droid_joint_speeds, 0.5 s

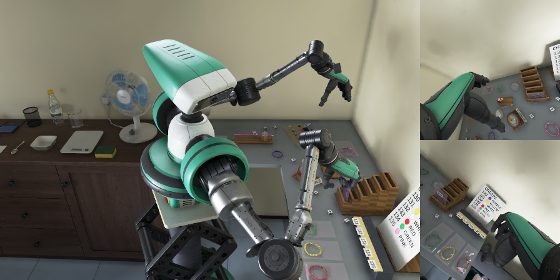R joints 23 72 12 137 66 -103 52, 390 -321 316, 1 1 -100, 97 -26 0, 17, tips 17 24 106, 17 69 108, 6 43 74, -10 40 66, -21 39 60. L joints 95 4 -47 70 39 -107 43, 588 -4 430, 0 0 -100, -100 0 0, 96, tips 15 12 123, 21 -106 124, 4 -106 125, -13 -107 122, -28 -104 102. Torso joints 279. Base. Camera -236 -980 1022, 27 80 -53, 94 -34 -3

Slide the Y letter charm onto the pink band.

[0.01, 0.01, -0.01, 0.00, 0.00, 0.00, 0.01, 0.82, 0.000, 0.000, 0.000, 0.000, 0.000, 0.000, 0.000, 0.000, 0.000, 0.000, 0.000, 0.000, 0.000, 0.000, 0.000, 0.00, 0.00, 0.00, 0.00, 0.00, 0.00, 0.00, 0.00, 0.000, 0.000, 0.000, 0.000, 0.000, 0.000, 0.000, 0.000, 0.000, 0.000, 0.000, 0.000, 0.000, 0.000, 0.000, 0.000, 0.036, -0.052, -0.271]
